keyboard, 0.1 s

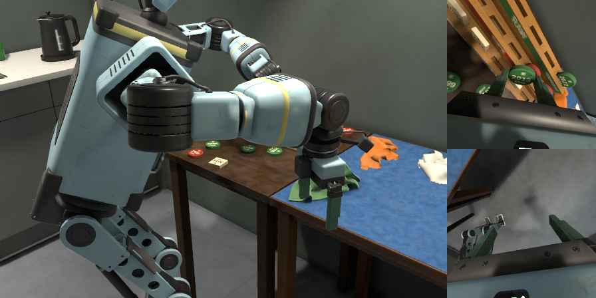R 167 485 764, 0 100 0, 27 0 -96, 110. L 200 542 1476, 38 76 53, 92 -38 -12, 53. Base. Camera 1442, -2 42 91, 100 4 0

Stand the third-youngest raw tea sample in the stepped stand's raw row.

L> d4 r6 w11 i5 e4 j1 x11
